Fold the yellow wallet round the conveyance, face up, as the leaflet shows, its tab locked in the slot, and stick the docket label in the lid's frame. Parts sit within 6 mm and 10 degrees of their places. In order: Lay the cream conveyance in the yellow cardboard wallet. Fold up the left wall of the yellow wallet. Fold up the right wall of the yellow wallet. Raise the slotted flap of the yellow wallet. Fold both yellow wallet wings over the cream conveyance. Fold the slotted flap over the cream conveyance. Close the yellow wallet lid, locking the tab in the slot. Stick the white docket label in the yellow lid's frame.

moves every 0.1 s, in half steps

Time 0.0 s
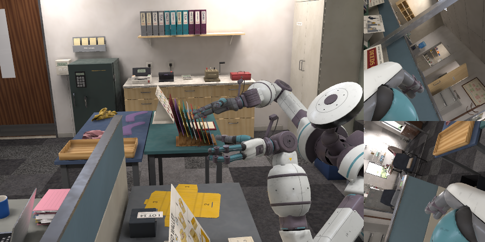C517 R527611673430502428436542564119t521486652i530630654m506630655e645616786 L526610545403498526526497597119t521513652i530370654m506370654e600710504

hold
R500496500 L500496500e496504511
R500488500e500494500 L500488500e486510537
R501480502e500486500 L503478500e483510558
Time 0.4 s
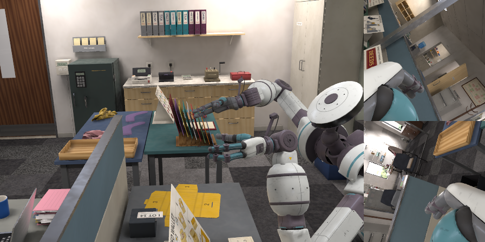C517 R527609673430502428436542564119t521486652i530630654m506630655e645615786 L527608544403498526526497596119t521513652i530370654m506370654e599711507

R501472502e501474502 L501470502e484502562
R503460500e504460499 L501462502e486492563
R503452500e506454498 L502454499e485482564
R502446499e506448498 L502446499e482472564
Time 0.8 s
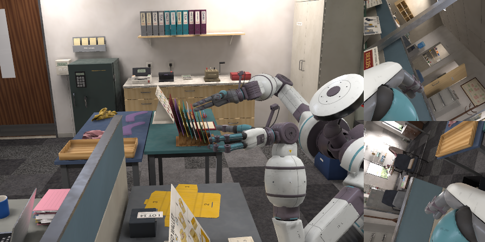C517 R528600673430502428436542564119t521486652i530630654m506630655e646607786 L527598544403498526526497596119t521513652i530370654m506370654e595709521

R500448500e506448498 L501446502e484466557
R500450500e507450497 L500450503e489466547
R501454502500500503500e506452498 L500456500e494468541
R500456500e506452498 L500458500e498468535
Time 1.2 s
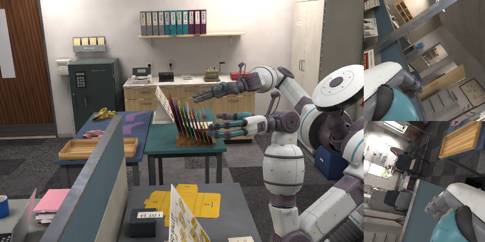C517 R528589673430501428435542564119t521486652i530630654m506630655e647596785 L527588545403498526526497596119t521514652i530370654m506370654e592701532

R500456500500500500500e504452499 L500456500e499466534
R500456500e503450497 L500454500500500503500e499464534
R501454502e506450498 L500454500e498464535
R503456500e506452498 L502456499e498464532
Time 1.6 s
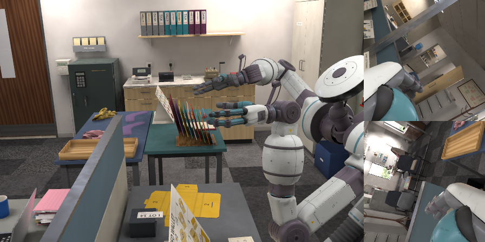C517 R528580674430501428435542564119t521486652i530630654m506630655e648585785 L527578545404497526527497596119t521514652i530370654m506370654e592694539

R502458499e504454499 L503458500e500462528
R500456500e506452498 L501458502e500462531
R500458500e506452498 L500458500e500462531
R501460502e506454498 L500458500e503462529
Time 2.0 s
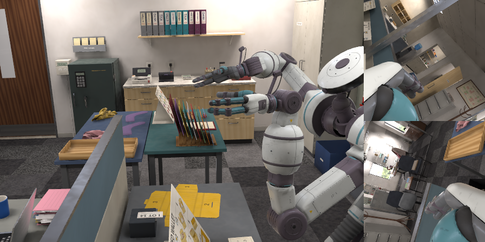C517 R528570673430501428435542563119t521486652i530630654m506630655e649575784 L528568545404497526526497596119t521514652i530370654m506370654e592685545

R501458502e506452498 L500458500e504460530
R501458502e506450498 L500460500e507462531
R502460499501500502500e506448498 L501460502e510462531
R502458499e507446497 L503458500e509460534
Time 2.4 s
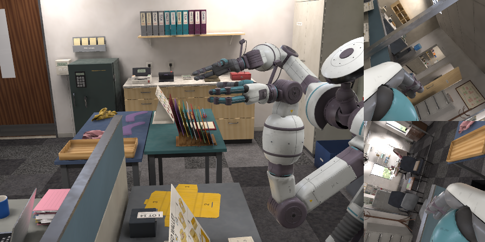C517 R528563673431501428435542564119t521486652i530630654m506630655e651565784 L528561545404497526526497596119t521514652i530370654m506370654e593677552

R501456502e509444495 L502454499e509456536
R501458502e509442495 L500458500e513458538
R500458500e509440495 L500458500e516458541
R500462500e508440494 L500462500e519460546
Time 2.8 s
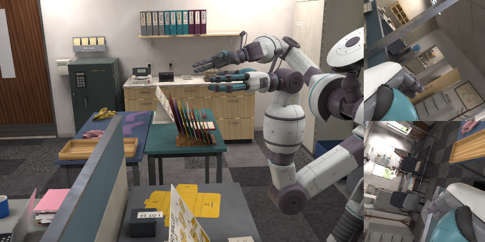C517 R528552673431501428435541563119t521486652i530630654m506630655e652552783 L528550545404497526526497596119t521514652i530370654m506370654e595667560

R498468501e508440494 L497470500e525464549
R497478500e505442493 L496478501e532470549
R496488498500500497500e501458494 L494490499502498499500e526478548
R494500499e496480495 L494502499500498497500e515490547
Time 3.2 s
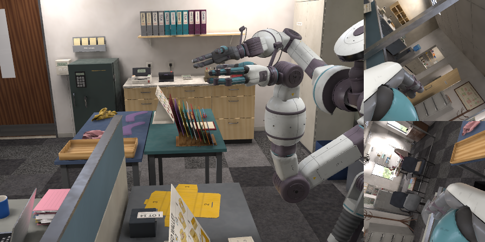C517 R528548673431502428435542563119t521486652i530630654m506630655e654541782 L527546545403498526526497596119t521514652i530370654m506370654e601661570

R493508501e494498499 L493510501e502500534
hold
R500496500 L500494500
R504494499500500500500
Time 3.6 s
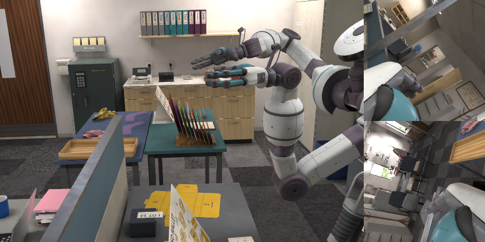C517 R527549673431502428435542564119t521486652i530630654m506630655e653541781 L526548545403499526526497597119t521514652i530370654m506370654e602661574

hold
B500499500
B499497500
B498493500
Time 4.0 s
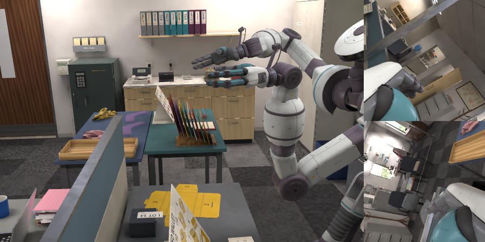C517 R527549673431502428435542564119t521486652i530630654m506630655e653541782 L526548545403498526526497597119t521514652i530370654m506370654e602661575

B497489501
B497485501
B496482501
B495479502
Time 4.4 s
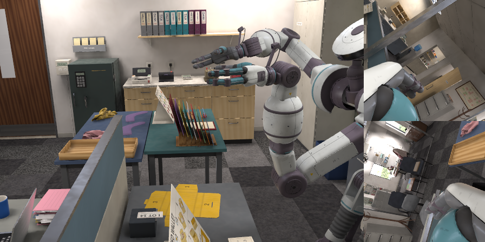C517 R528549680431502428435542563119t521486652i530630654m506630655e653541788 L527547552403498525525497597119t521514652i530370654m506370654e602661581

B494476502
B493473502
B492471502
R501498504 B492468503
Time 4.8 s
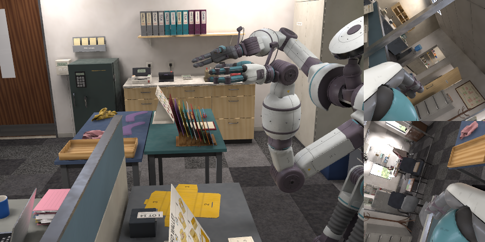C517 R528549691431502427435542563119t521486652i530630654m506630655e653541799 L529547562403498525525497597119t521514652i530370654m506370654e604661592

B491466503
B491464502
B491463502
B491462503
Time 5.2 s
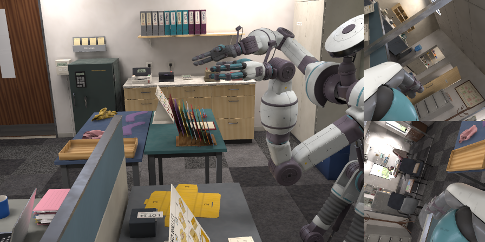C517 R529549706432502427434542562119t521486652i530630654m506630655e653541815 L531547577403498524524497597119t521514652i530370654m506370654e605661606

B490461503
B490461503
B490461503
B490461503
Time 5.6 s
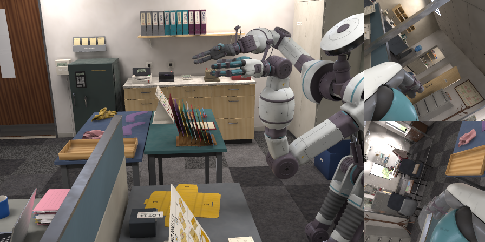C517 R530549722433502426434542562119t521486652i530630654m506630655e653541831 L533547593403498523523497597119t521514652i530370654m506370654e607661623

B491461503
B491463503
B491464502
B491466502
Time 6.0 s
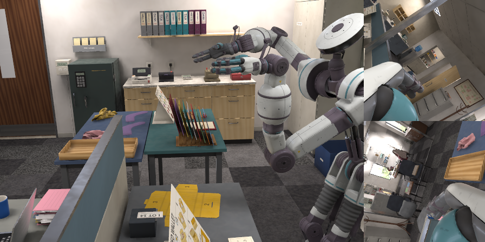C517 R531549737433502426433542561119t521486652i530630654m506630655e653541848 L534547609403498522522497597119t521514652i530370654m506370654e609661639

B492468502
B493471502
B493473502
B494476502
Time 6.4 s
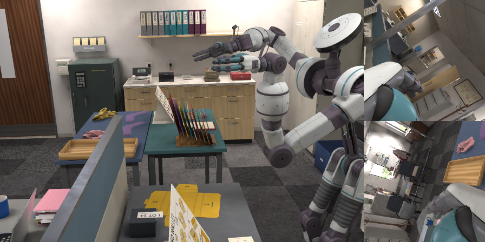C517 R531549749434502425433542561119t521486652i530630654m506630655e653541861 L536547620402498522522497598119t521514652i530370654m506370654e610661651

B495479502
B496482501
B496485501
B497489501
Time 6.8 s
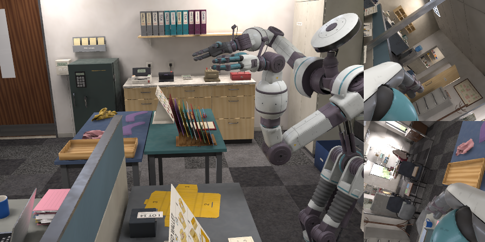C517 R531549756434502425433542561119t521486652i530630654m506630655e653541869 L537547627402498521521497598119t521514652i530370654m506370654e610661659

B498493501
hold
hold
hold
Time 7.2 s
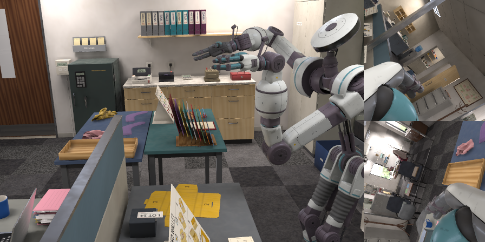C517 R532549757434502425433542561119t521486652i530630654m506630655e652541870 L537547628402498521521497598119t521514652i530370654m506370654e610661661

hold
R501504504496500498500
R500510510492500493500
R499514511487498490500e506512508
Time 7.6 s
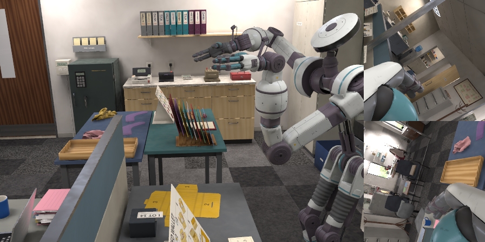C517 R532550758434501425434547559119t521486652i530630654m506630655e653542871 L537547628402498521521497598119t521514652i530370654m506370654e610661661

R499518511483498488500e510512510
R500522513477498485500e511522514
R503526516472498481500e511530517
R503530516467498478500e512532518
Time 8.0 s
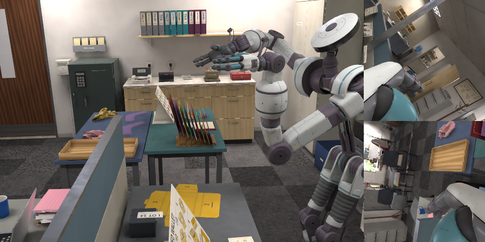C517 R532554760435496424439562549119t521486652i530630654m506630655e655547874 L537547628402498521521497598119t521514652i530370654m506370654e610661661

R504532517461496477500e515536519
R503534516456496474500e514544520
R503530513452496472500e512550521
R503530510445494470500e511554520
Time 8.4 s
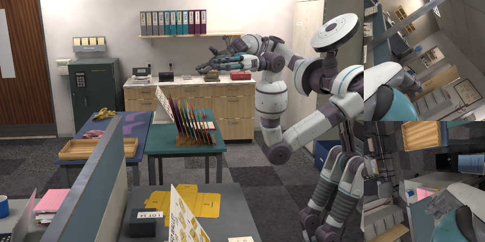C517 R532561764435481427454587519119t521486652i530630654m506630655e657556878 L537547628402498521521497598119t521514652i530370654m506370654e610661661

R503528507439494470500e511556520
R502526509435496468500e507562518
R501520507432496467500e503568516
R497518505427496467500e499576514
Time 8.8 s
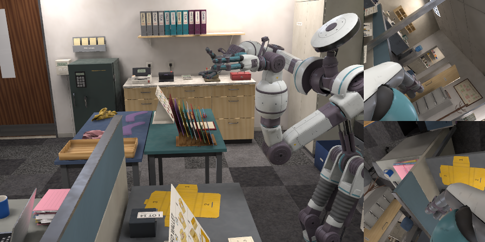C517 R533565766430463439476593471119t521486652i530630654m506630654e659570882 L537547628402498521521497598119t521514652i530370654m506370654e610661661

R491514502423496465500e492576509
R487514503421496463500e492578506
R483514504420496462500
R477514503417498462500
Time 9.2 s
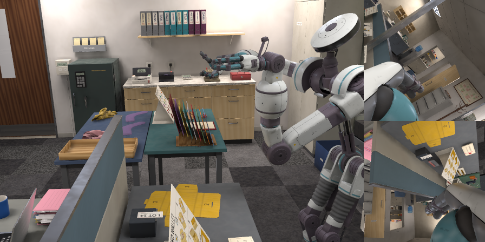C517 R529567768419455463501563422119t521486652i530630654m506630654e657585884 L537547628402498521521497598119t521514652i530370654m506370654e610661661

R468518502417500462500
R463524502418500459500
R459530497419500457500e461584483
R455540493422500455500e455576477
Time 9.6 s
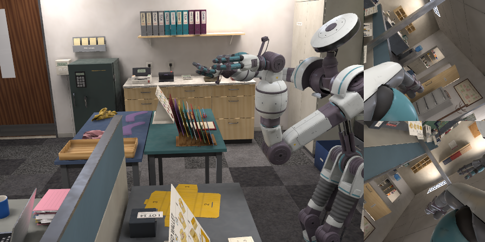C517 R520574770406469488511504401119t521486652i530630654m506630654e650602881 L537547628402498521521497598119t521514652i530370654m506370654e610661661

R452552485425500452500e453574474
R453558477427502451500
R455566470431502450500
R457574460438502450500
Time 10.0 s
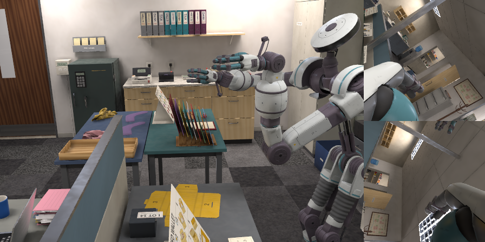C517 R511586766400497497504455411119t521486652i530630654m506630654e640616875 L537547628402498521521497598119t521514652i530370654m506370654e610661661

R462580451444502447500
R471584441450502448500e446532462
R478586435456502448500e448528462
R487584430461502449500e449528459
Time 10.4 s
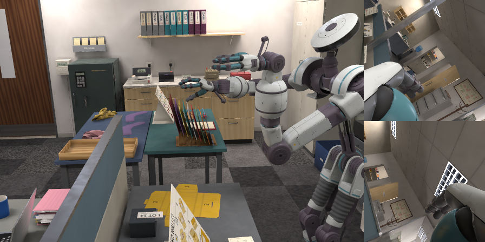C517 R503608752408538491475426437119t521486652i530630654m506630654e628625867 L537547628402498521521497598119t521514652i530370654m506370654e610661661

R495582427465500451500e452522459
R502578426471500454500e453516461
R509572428478500456500e457512463
R514568432482500458500e458510464
